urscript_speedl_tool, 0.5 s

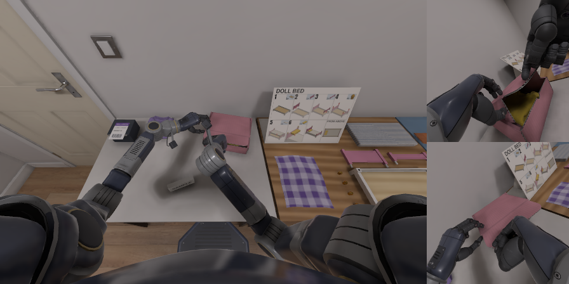R -22 529 372, -52 63 57, 84 25 49, 0, tips 21 44 80, 18 45 123, 6 43 74, -10 40 66, -22 39 60. L -38 565 464, 62 74 24, -63 66 -42, 30, tips 15 -24 124, 24 -69 125, 6 -70 125, -10 -40 66, -21 -39 59. Base. Head 0 56. Camera 1487, 0 83 56, 100 0 0

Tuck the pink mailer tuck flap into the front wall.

speedl(in_tool([0.000, 0.000, 0.000, 0.00, 0.00, 0.00]), a=5) # right
rq_move(255) # right
set_thumb([0.000, 0.000, 0.000]) # right
set_index([0.001, 0.005, 0.002]) # right
set_middle([0.000, 0.000, 0.000]) # right
set_ring([0.000, 0.000, 0.000]) # right
set_little([0.000, 0.000, 0.000]) # right
speedl(in_tool([-0.001, 0.009, 0.012, 0.00, 0.00, 0.00]), a=5) # left
rq_move(116) # left
set_thumb([0.000, 0.020, 0.001]) # left
set_index([0.000, -0.026, -0.002]) # left
set_middle([0.000, -0.023, 0.000]) # left
set_ring([0.000, 0.000, 0.000]) # left
set_little([0.000, 0.000, 0.000]) # left
set_base([0.000, 0.000, 0.000])
set_head([0.00, 0.00])
